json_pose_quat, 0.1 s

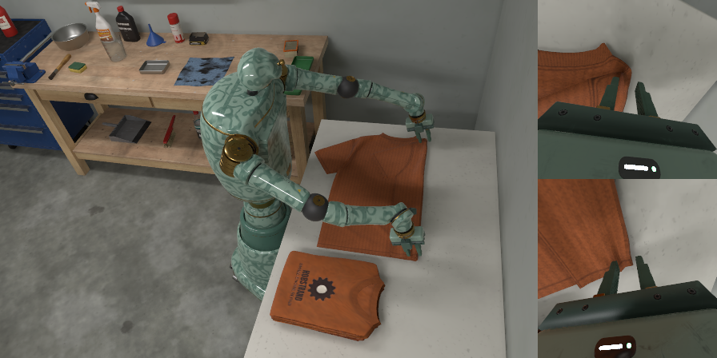R 669 -238 34, 31 0 -95, 95 0 31, 30. L 672 382 34, 30 0 -95, 95 -1 30, 30. Base. Camera 627 -1266 1486, -29 64 -71, 95 27 -14
{"right": {"position": [0.669, -0.238, 0.034], "rotation": [0.109, 0.698, 0.699, 0.110], "gripper": 0.030}, "left": {"position": [0.672, 0.382, 0.034], "rotation": [0.106, 0.704, 0.694, 0.109], "gripper": 0.030}, "base": [0.000, 0.000, 0.000]}

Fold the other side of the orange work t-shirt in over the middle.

{"right": {"position": [0.669, -0.238, 0.033], "rotation": [0.108, 0.698, 0.699, 0.111]}, "left": {"position": [0.672, 0.381, 0.034], "rotation": [0.107, 0.703, 0.694, 0.110]}}
